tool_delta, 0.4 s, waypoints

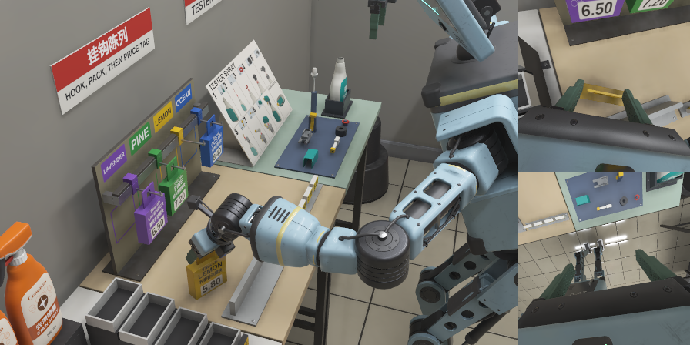R 327 552 1581, 0 100 0, 34 0 94, 110. L -143 879 1011, -37 82 44, 75 -1 66, 70. Base. Camera 997, -1 55 84, 100 2 0

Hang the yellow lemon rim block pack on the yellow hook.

R500500500 L500500501500500500479 B500500500
